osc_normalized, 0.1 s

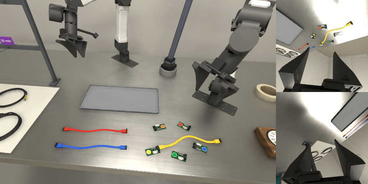R 345 -344 131, 43 32 -84, -5 94 33, 75. L 254 291 167, 49 -20 -85, 30 95 -6, 75. Camera 713 364 512, -59 -49 -65, -65 76 2

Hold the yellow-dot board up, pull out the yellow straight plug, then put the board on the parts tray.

[0.000, 0.000, 0.000, 0.000, 0.000, 0.000, -0.82, 0.000, 0.000, 0.000, 0.000, 0.000, 0.000, -0.88]
